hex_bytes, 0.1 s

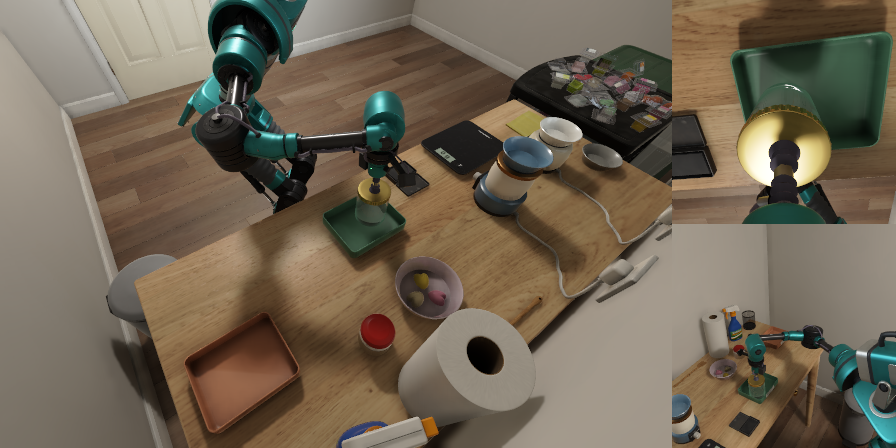R 103 501 472, 5 100 -3, -75 1 -66, 40. Camera 1357, 3 80 60, 100 -3 0

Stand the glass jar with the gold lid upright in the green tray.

8178497AB7E88667B6000
